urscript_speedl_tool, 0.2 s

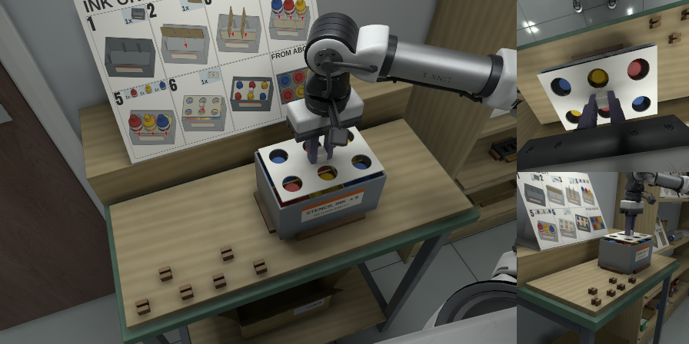R 83 561 468, 0 100 -1, -95 0 -33, 19. Camera 716, -4 79 61, 100 5 0

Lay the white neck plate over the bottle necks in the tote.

speedl(in_tool([0.000, 0.001, 0.006, 0.00, 0.00, 0.00]), a=5)
rq_move(255)
